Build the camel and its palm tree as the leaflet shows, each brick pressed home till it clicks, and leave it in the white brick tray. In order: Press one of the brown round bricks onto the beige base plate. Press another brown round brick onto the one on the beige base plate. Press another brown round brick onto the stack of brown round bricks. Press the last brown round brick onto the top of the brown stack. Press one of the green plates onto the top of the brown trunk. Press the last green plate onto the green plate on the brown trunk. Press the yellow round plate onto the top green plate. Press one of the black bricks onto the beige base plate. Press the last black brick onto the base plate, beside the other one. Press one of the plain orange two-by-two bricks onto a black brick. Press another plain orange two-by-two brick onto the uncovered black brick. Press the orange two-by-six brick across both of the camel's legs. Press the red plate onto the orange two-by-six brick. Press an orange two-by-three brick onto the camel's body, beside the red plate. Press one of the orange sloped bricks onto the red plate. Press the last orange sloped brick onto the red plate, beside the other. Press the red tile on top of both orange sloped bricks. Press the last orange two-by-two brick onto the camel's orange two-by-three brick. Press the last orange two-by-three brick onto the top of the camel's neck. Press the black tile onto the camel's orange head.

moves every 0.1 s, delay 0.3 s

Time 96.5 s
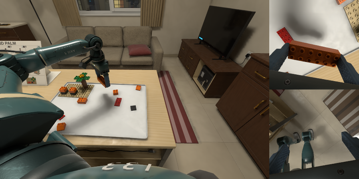C541 R602559268500600501585500447110e605489194 L451593374502600500434501575094e397542320 E531541

L439500506500478501500
L439500506500477501500
L441501505500478501500
L449506504500482500500
L461514503500486500500
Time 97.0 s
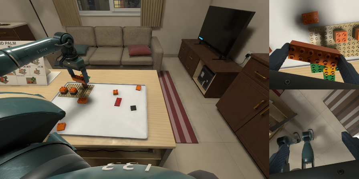C541 R602558268500600501585500447110e605489194 L418592378502600500409502540094e387540309 E531541

L478526502500492501500
L491532501500497501500
L498527500
L500516500
L501507500
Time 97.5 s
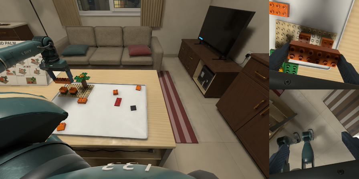C541 R602558268500600501585500447110e605489194 L394600381502600500401502511094e385540306 E531541

L500502500
hold
hold
L500502500
L500504499
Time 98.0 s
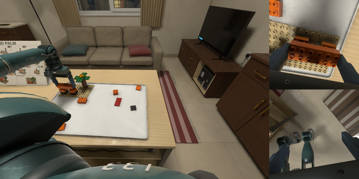C541 R602559268500600501585500447110e605489194 L394607381502600500401502511094e386540307 E531541

L500505499
L500506500
L500508500
L500512500500500500500
L499516500
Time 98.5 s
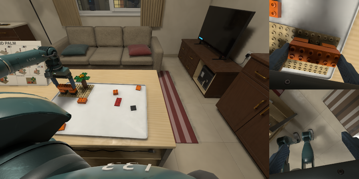C541 R602559268500600501585500447110e605489194 L393608381502600500401502511094e386540307 E531541

L499519499
hold
hold
hold
L500511500
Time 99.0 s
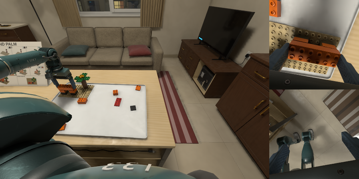C540 R602559268500600501585501447110e604489195 L393608382501600502401501510094e385541308 E531541

L500504500
L501502501
hold
hold
L501503500
L500506500
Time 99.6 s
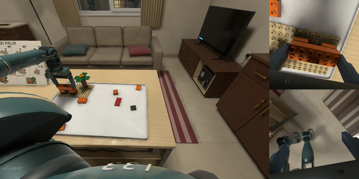C541 R602558268500600501585500447110e605489194 L394608381501600500401501510094e386540307 E531541

L499511499
L499515499
L498517499
L499515499
hold
hold
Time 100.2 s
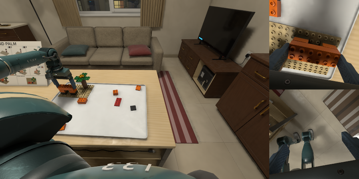C541 R602559268500600501585501447110e604489195 L393609381502600501401502510094e385541307 E531541

L499509500
L500503500498500500510
L500502500
hold
hold
L501498500
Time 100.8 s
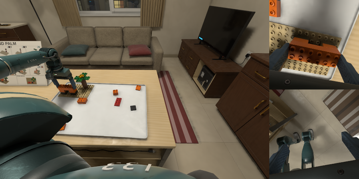C541 R602559268500600501585500447110e605489194 L394609381501600500401501510101e386541307 E531541

L500491500
L500484500
L501481500
L505483499500500500460
L517489496500500500460
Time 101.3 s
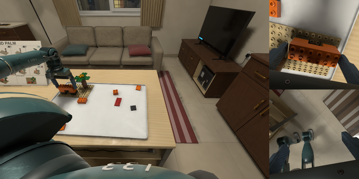C541 R602558268500600501585500447110e605489194 L394608381502600499401502510104e386541307 E531541

L531496493500501500460
L546500490501501500460
L555501488501501499460
L560501486500501499467
L561501486
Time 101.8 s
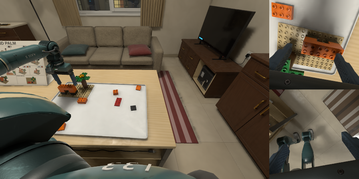C541 R602558268500600501585500447110e605489194 L401601379501600500401501511084e385540306 E531541

R500500500 L561501486500501500500
L561502486
L560506486500501499500
L561511486500501499500
L560517486500501500500e524510525
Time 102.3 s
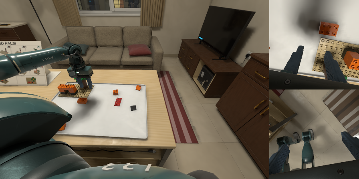C541 R602558268500600501585500447110e605489194 L432601371501600501401501513042e387541309 E531541

L557521487500501500500
L548520489
L534519492500501499500
L518512496
L507506498
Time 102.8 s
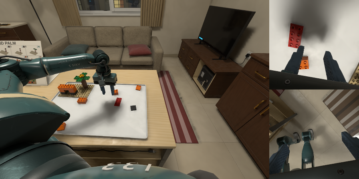C541 R602558268500600501585500447110e605489194 L464608362501600501401501515042e400547322 E531541

L501502500
L500501500
hold
hold
L499504500
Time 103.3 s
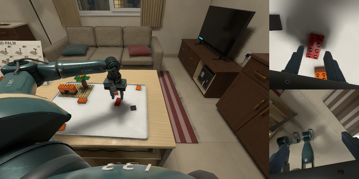C541 R602558268500600501585500447110e605489194 L474613360502600501401502515042e406550326 E531541

L499509500501499501500
L499513500
L500514499
L500512499
L500508500
L500504500
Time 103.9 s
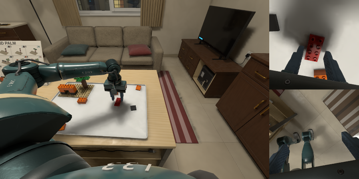C541 R602558268500600501585500447110e605489194 L474617360501600502401501514042e406551326 E531541

L500502500500500500460
L500501500500500500460
L500500500500500500464
hold
L499499500
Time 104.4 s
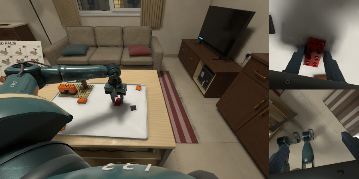C541 R602558268500600501585500447110e605489194 L474621360501600502401501514036e406552326 E531541

L496497501500498500500
L490494502500495500500
L476486506500487499500
L462478509500479499500
L451472511499473500500
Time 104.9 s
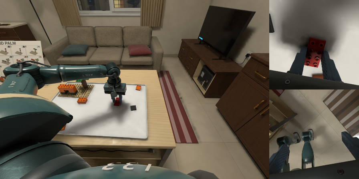C541 R602558268500600501585500447110e605489194 L471620360501600502401501511031e405552325 E531541

L445469513499470500500
L444468514499470500500
L444469513500470500500
L443471513500469500500
L443474513499469500500
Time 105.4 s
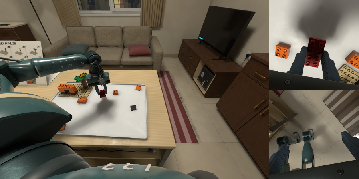C541 R602558268500600501585500447110e605489194 L446605367502600501407502463031e391543314 E531541

L444481513499469500500
L444490512500470500500
L444497512500470500500
L445503513500470500500
L448514512500472501500
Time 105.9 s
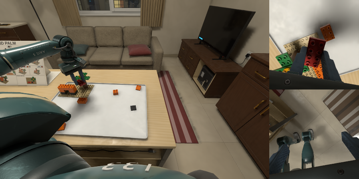C541 R602558268500600501585500447110e605489194 L418593374502600501439502421031e385539306 E531541

L456523510500476501500
L471522506500484501500
L485516503500492501500
L495508501
hold
